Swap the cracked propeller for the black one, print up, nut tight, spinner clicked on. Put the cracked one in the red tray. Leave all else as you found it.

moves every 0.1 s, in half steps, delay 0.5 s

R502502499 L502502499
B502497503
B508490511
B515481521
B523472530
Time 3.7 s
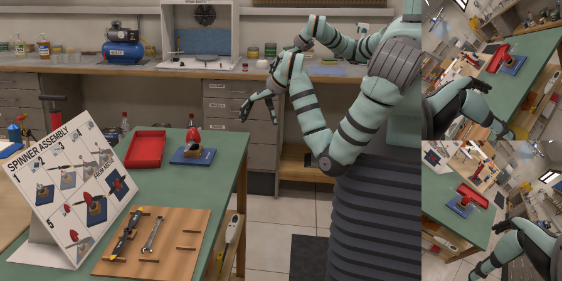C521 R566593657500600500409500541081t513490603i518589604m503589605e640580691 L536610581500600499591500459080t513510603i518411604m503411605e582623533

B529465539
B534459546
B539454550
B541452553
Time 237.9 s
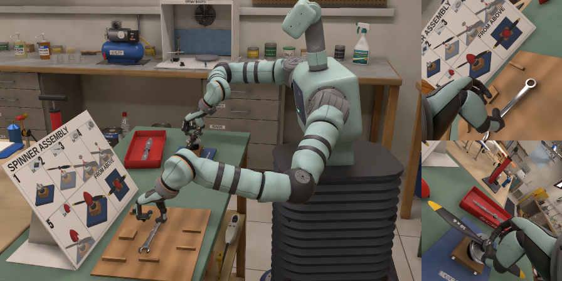C521 R482647645500600499412501547003t515527590i517548591m506538553e513598707 L458657512500600500598500479014t514479590i514442592m505463562e553629505

Rt501506498i500494497
Rt501502499i500498499
R503500497500496500500t500499500i500501500
R503500497500490500500t500499500
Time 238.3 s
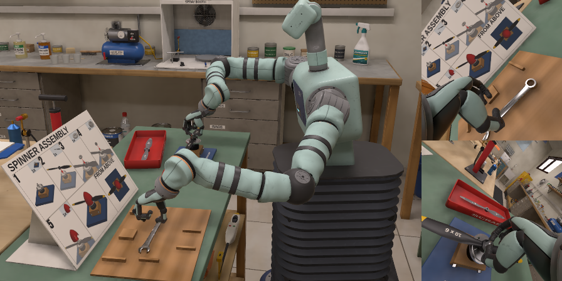C521 R482647645500600500416500554003t515527590i516548592m506538552e512595704 L458657512500600500598500479014t514479590i514442592m505463562e553629505

R503500497502478500500t500498500i500502500
R503502495500446500500t500497500i500502500
R501502496500414498500t500494500i500507499m500500502
R502502500500398500500t500497500i499508499m500499505
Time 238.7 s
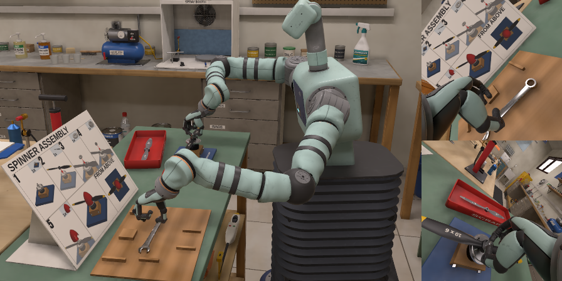C521 R482647645500600500415500553004t515526590i516549592m506538552e512595704 L458657511500600500598500479014t514479590i514442592m505463562e553629505

R502502500499396502500
R501500498499394502500i499502500m499500505
R501500496499394502500i499499500m499500505e540536546
R501500496498396500500
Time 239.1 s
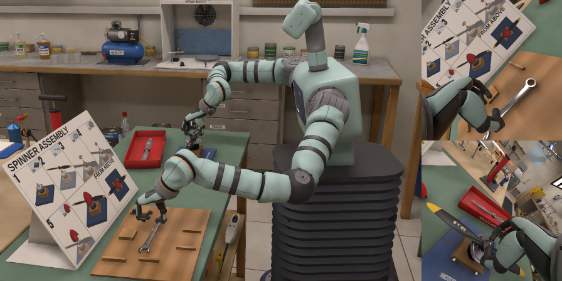C521 R482647644501600500401501516010t514523590i516552592m506538553e515606713 L458657511500600500598500479014t514479590i514442592m505463562e553629505

R501500496498396500500m500499503
R501500496498396500500e497518486
R501500496498396499500m500500501
R503500495500396498500
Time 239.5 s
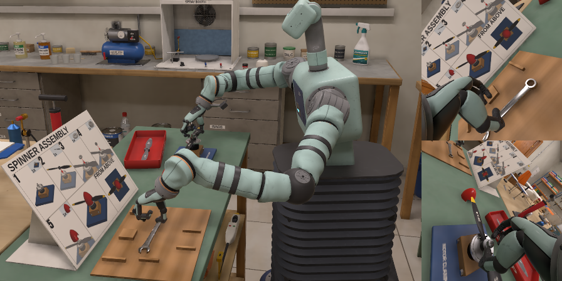C521 R482647644500600501420501440014t514521590i515558591m505537559e524616726 L458657512500600500598500479014t514479590i514442592m505463562e553629505

R503500495500396500500
R505500495500394500500
R505500495500394498500
R505500495502396500500
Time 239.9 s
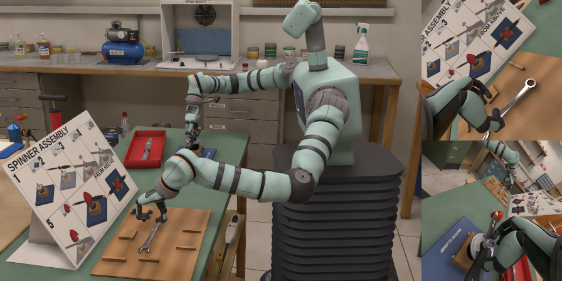C521 R482647644500600500487500401013t514521590i514557591m505536562e524619724 L458657512500600500598500479014t514479590i514442592m505463562e553629505

R505500497502404501500
R503500497502442500500
R501500498502480500500
R504500499502496501500
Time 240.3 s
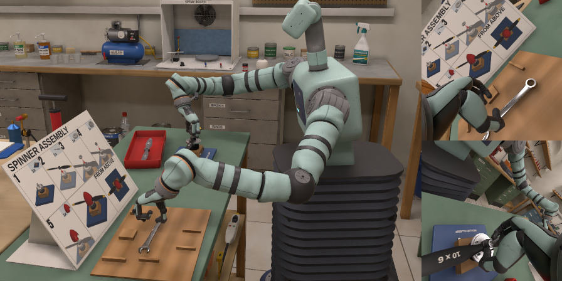C521 R482647643500600499563499422013t514521590i514557591m505536562e516615710 L458657512500600500598500479014t514479590i514442592m505463562e553629505

hold
hold
Rt500502500i500497500
R504500499500504500500t500505500i500495500
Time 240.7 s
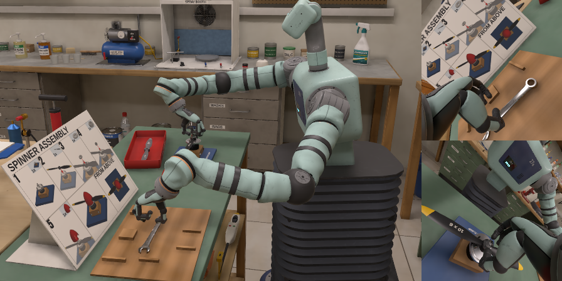C521 R482647643501600499591499459013t514521590i514557591m505536562e512610699 L458657511500600500598500479014t514479590i514442592m505463562e553629505

R504500499500508500500
R502502500500510500500i500495500
R501502498500514500500i500495500
R503500497500524500500t500502500i501495500
R503500497500556500500i500499500
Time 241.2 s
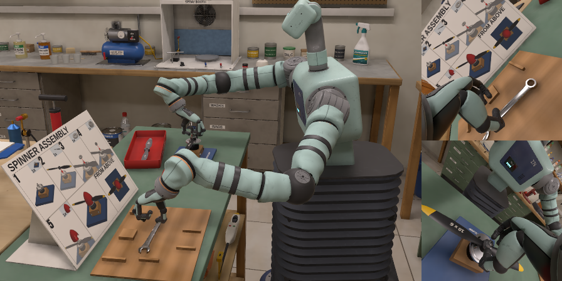C521 R482647643500600500591500458011t514522590i514556591m505536562e512610700 L458657511500600500598500479014t514479590i514442592m505463562e553629505

R502502500502588500500t500500499i500498499e529538561
R500502502500600500500t501503498i501496497m500500498
R500500500498602500500t501507497i501493496m500500497
R502500500500602500500i501492496
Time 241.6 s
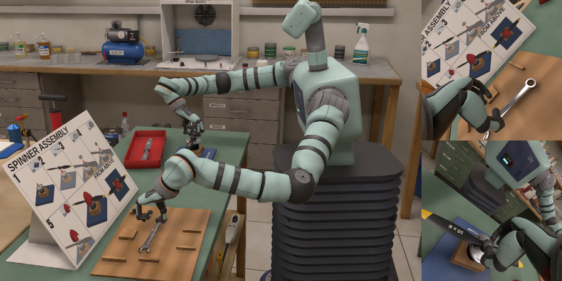C521 R482647643500600499586500449005t514526590i515550592m505536562e513611702 L458657511500600500598500479014t514479590i514442592m505463562e553629505

R502500501500604500500t502508497i502491496m500500497
R502500501499602502500e529502547
R504500499499602502500m500500497
R504500499498602500500
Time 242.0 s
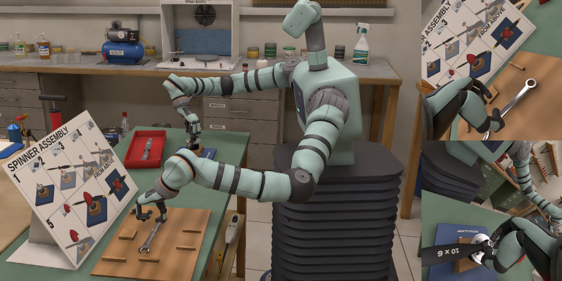C521 R482647643500600500538500407004t514526590i515549592m505537561e520618717 L458657512500600500598500479014t514479590i514442592m505463562e553629505

R504500499498602500500m500500497
R506500499500602500500e480488478
R505500497500604500500
R505500497500604502500i500491495m500501498
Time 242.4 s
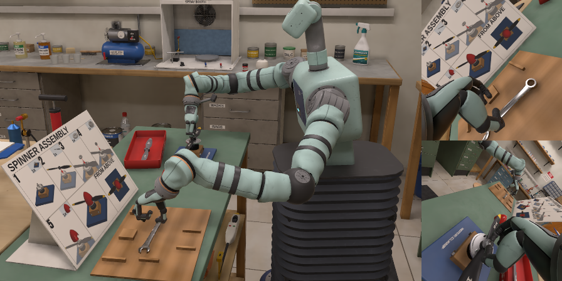C521 R482647644500600501461501408002t515528590i517548592m505537558e525617727 L458657512500600500598500479014t514479590i514442592m505463562e553629505

R505500497502604501500
R505500497502604500500
R505498497502594501500
R503498497504558501500
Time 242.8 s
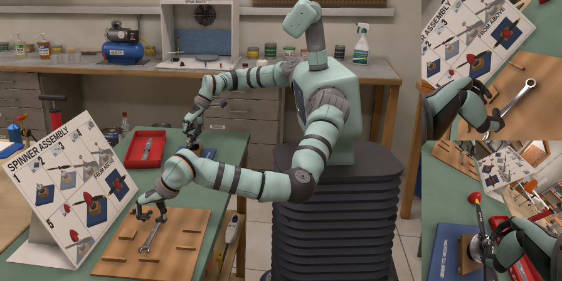C521 R482647644501600500407501463002t515528590i517548592m505537555e521612722 L458657512500600500598500479014t514479590i514442592m505463562e553629505

R501498498504522501500
hold
hold
R503498497500498500500t500506498i501494497
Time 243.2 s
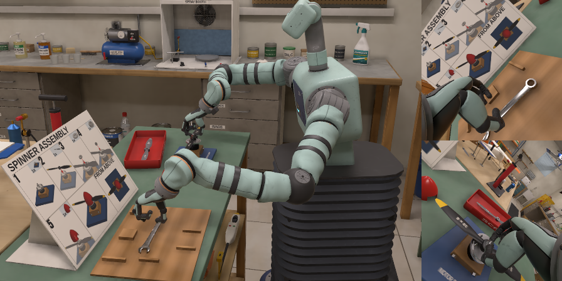C521 R482647645501600498408501539003t515528590i515548591m505538553e513598707 L458657512500600500598500479014t514479590i514442592m505463562e553629505

R503498497500494500500t500502499i500498499
R503500497500490500500t500499500i500501500
R503500497502480500500
R501500496500446500500t500498500i500502499
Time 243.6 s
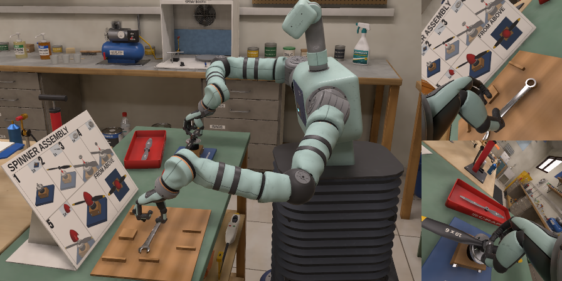C521 R482647645500600500416500555003t515527590i515548592m505538553e512595704 L458657512500600500598500479014t514479590i514442592m505463562e553629505

R501502496500412500500t500497500i500502499
R502502500500398500500t499494501i499507499m500500501
R502502500500396500500t499496500i499507499m500499505
R501500498499396502500t499499500i499505500m500500505
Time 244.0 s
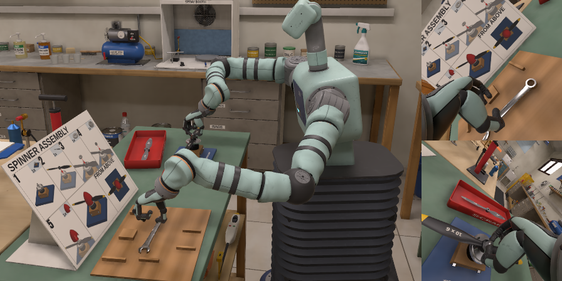C521 R482647645500600500413500549005t515526590i515549592m505538553e512597706 L458657512500600500598500479014t514479590i514442592m505463562e553629505

R501500496499394502500t500501500i500501500m500500505
R501502496498394500500m500500505e527528529
R501500496498396499500
R501500496498396499500
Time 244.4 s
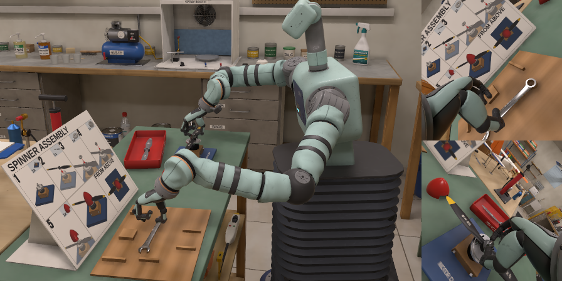C521 R482647644501600501401501486011t514522590i515554591m505538554e520613721 L458657512500600500598500479014t514479590i514442592m505463562e553629505

R503500495498396500500m500500501e486516468
R503500495498396500500
R505500495500396498500
R505500495500394498500
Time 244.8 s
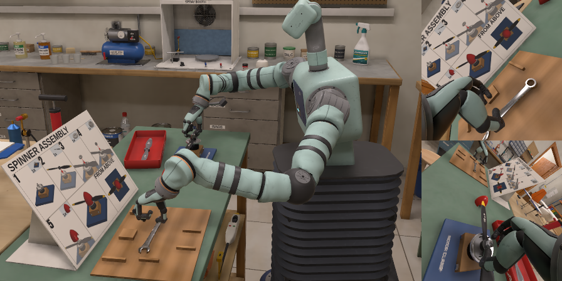C521 R482647644500600502441501419012t514522590i514557591m505537561e525617727 L458657511500600500598500479014t514479590i514442592m505463562e553629505

R505500495500394500500
R505500495502396500500
R505500497502404500500
R503500497502440501500
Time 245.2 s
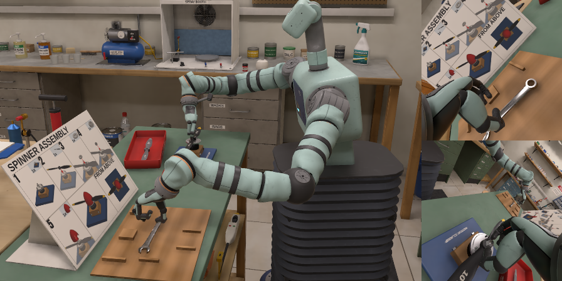C521 R482647644499600500517500401012t514522590i514557591m505537562e520618718 L458657512500600500598500479014t514479590i514442592m505463562e553629505

R501500498502480501500
hold
hold
hold
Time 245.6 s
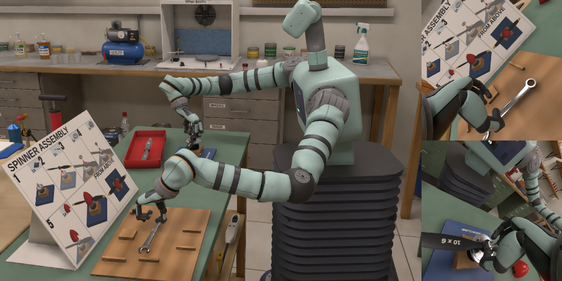C521 R482647643501600499583499444012t514522590i514557591m505537562e513611701 L458657512500600500598500479014t514479590i514442592m505463562e553629505

hold
Rt500504500i500495500
R504500499500504500500
R504502499500506500500t500504500
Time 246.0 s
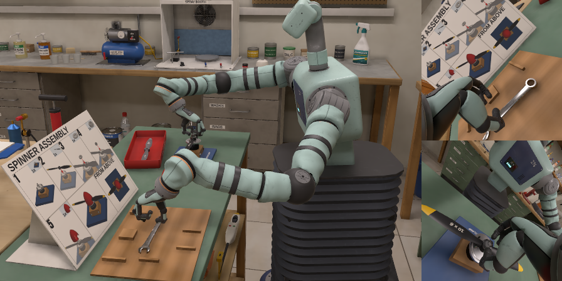C521 R482647643500600499591499459012t514522590i514557591m505537562e512610699 L458657512500600500598500479014t514479590i514442592m505463562e553629505

R504502499500510500500i501495500
R503500497500516500500
R501500498500526500500t500497500i500495500
R502502500500554500500t501498500i500499500
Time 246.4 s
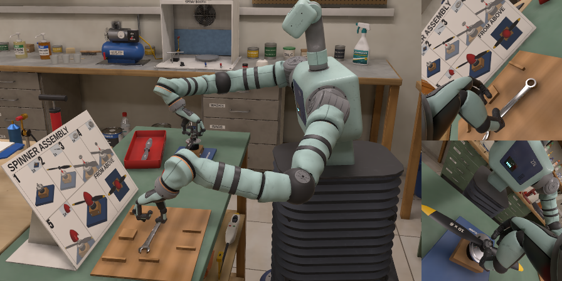C521 R482647643500600499591500458009t514524590i515555591m505537562e512610699 L458657511500600500598500479014t514479590i514442592m505463562e553629505

R502502500502586500500t501502499i501497498
R500502500500600500500t501506497i501495496m500500497e535538572
R500500500498602500500t501508497i501493496
R500500500500604500500
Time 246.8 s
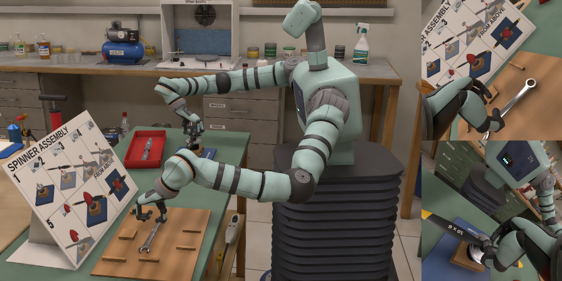C521 R482647643500600499586499449005t514526591i515550592m505537562e513612702 L458657512500600500598500479014t514479590i514442592m505463562e553629505

R502500501500604500500t501508497i502492496m500500497
R502500501499602502500e529502547
R504502501499602502500m500500497
R504502501498602500500i501491496
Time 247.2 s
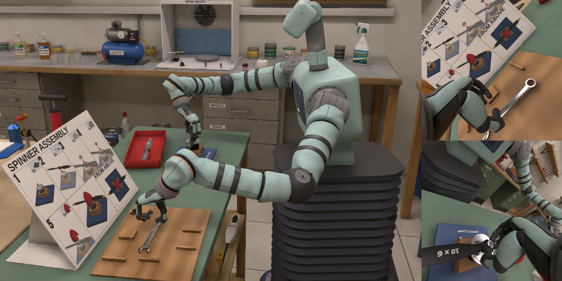C521 R482647643500600500538500407004t515526590i515549591m505537560e520618717 L458657512500600500598500479014t514479590i514442592m505463562e553629505

R506502499500602500500m500500498
R506502499500602500500e480488476
R506502499500602500500m500500498
R505502497500604500500
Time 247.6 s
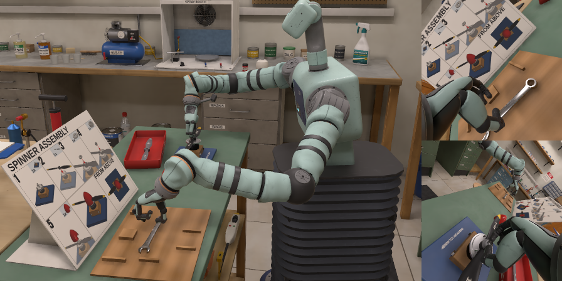C521 R481647644500600501460501408004t515527590i516549592m505537557e525617727 L458657511500600500598500479014t514479590i514442592m505463562e553629505

R505502497500604500500
R505500497502602500500m500501499
R505500497504596501500
R503498497504560501500
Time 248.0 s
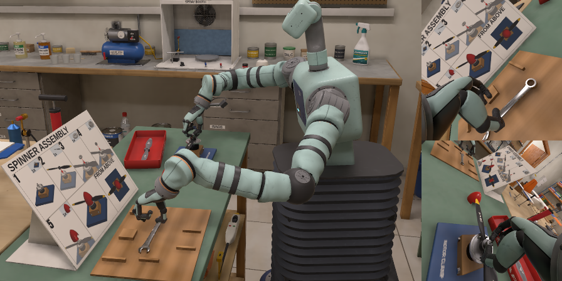C521 R482647644500600500407500463003t515527590i516549592m505537555e521612722 L458657512500600500598500479014t514479590i514442592m505463562e553629505

R501498498502520501500
hold
Rt501505498i500493495
Rt501503499i500496497
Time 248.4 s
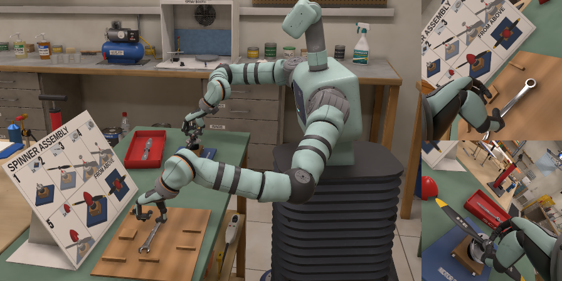C521 R482647645501600499408501539003t515528589i516548592m505537553e513598706 L458657512500600500598500479014t514479590i514442592m505463562e553629505

Rt500501500i500499499
R503498497500496500500t500499500i501501500
R503498497500490500500i501501500
R503500497502478500500t500498500i501502500
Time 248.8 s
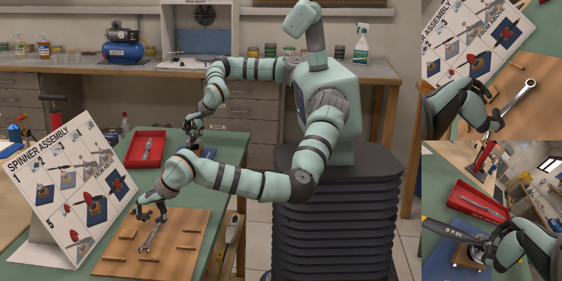C521 R482647645500600500416500554003t515527590i516548592m505538553e512595704 L458657512500600500598500479014t514479590i514442592m505463562e553629505

R503502497500446500500t499497500i500502500
R501502498500414500500t499494501i499507500m500500501
R502502500500398500500t500497500i499508499m500499504
R501502498498396500500t500499500i498506499m500498506
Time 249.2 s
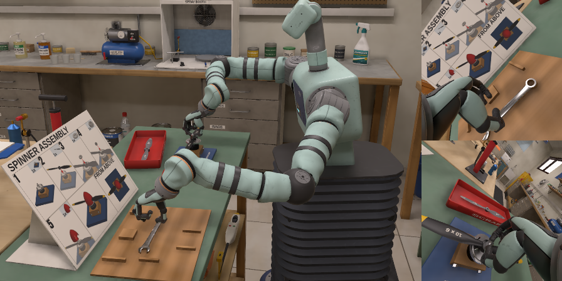C521 R482647644500600500415500552005t515526590i516549592m505538553e512596705 L458657512500600500598500479014t514479590i514442592m505463562e553629505

R501500496499394502500i499501499m500499506
R501500496499394502500i499499500m500500505
R501500496498396500500e527528529
R501500496498396500500m500500502
